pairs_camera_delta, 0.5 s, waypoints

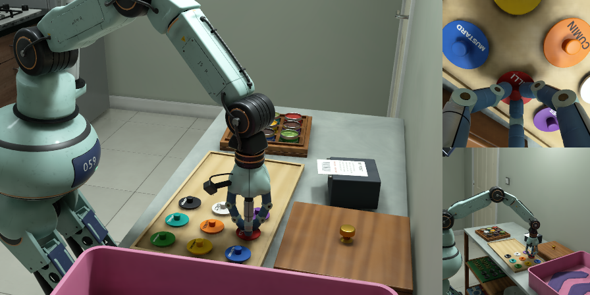R 58 166 1183, 1 91 42, 5 -42 91, 11, tips 0 -15 146, 11 6 146, -11 7 146. Base. Camera 1484, 0 -91 -42

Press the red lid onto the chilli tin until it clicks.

position x=+3 y=-35 z=-5 grip=-11 thumb thumb_x=+0 thumb_y=+12 thumb_z=-7 index index_x=-15 index_y=-9 index_z=-9 middle middle_x=+15 middle_y=-10 middle_z=-9
